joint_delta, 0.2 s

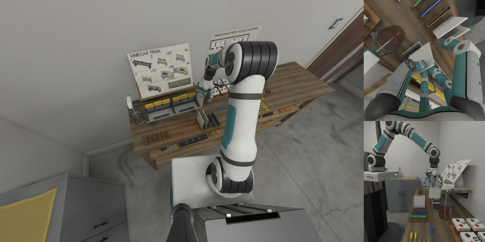R joints 5 33 94 7 54 -113, 626 -26 235, -2 9 -100, -25 96 10, 4, tips 0 -6 146, 58 -19 146, 7 9 147, -7 9 147, -59 -19 146. Torso joints 788. Base. Head -5 58. Camera 12 181 892, 52 -5 -85, -9 -100 0

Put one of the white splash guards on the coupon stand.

R497515484507487498496t500507496i499500500m497494497r504495497l501500500
